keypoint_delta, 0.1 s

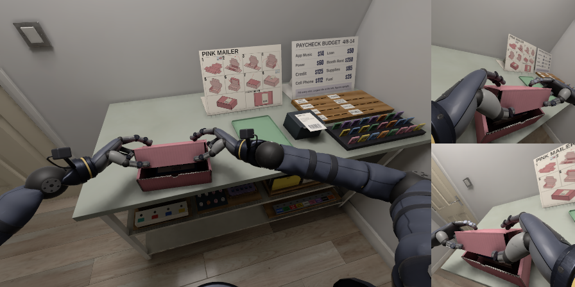R -59 397 380, -89 45 -9, -18 -15 97, 64, tips 17 12 125, 23 89 127, 7 92 126, -10 42 57, -22 41 51. L -211 397 357, 87 45 19, 13 15 -98, 62, tips 17 -12 125, 23 -88 126, 6 -90 125, -10 -42 57, -22 -41 51. Base. Head -12 45. Camera 1329, 0 70 71, 100 0 0

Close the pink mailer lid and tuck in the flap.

R500502498498503517502497495t499507499i500494499m500493499r500502499l500500500 L500502499496502519501498491t498492499i500506500m500509500r500499500l500500500
